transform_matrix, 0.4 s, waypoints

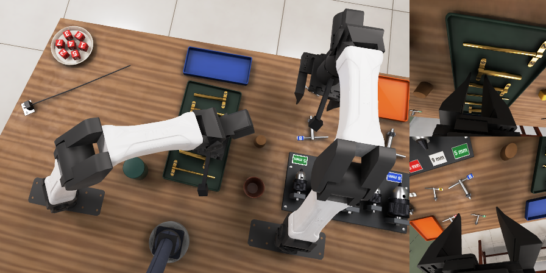R 398 -294 118, 0 1 -100, 4 100 1, 75. L 244 -58 19, 17 -4 -98, 13 99 -1, 28. Camera 92 -77 943, 21 4 -98, 19 -98 0
right matrix: -0.999 0.042 0.001 0.398 0.042 0.999 0.011 -0.294 -0.001 0.011 -1.000 0.118; gripper: 0.075
left matrix: -0.977 0.125 0.170 0.244 0.121 0.992 -0.035 -0.058 -0.173 -0.014 -0.985 0.019; gripper: 0.028

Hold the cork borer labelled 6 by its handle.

left matrix: -0.977 0.128 0.169 0.244 0.124 0.992 -0.035 -0.058 -0.172 -0.013 -0.985 0.019; gripper: 0.000
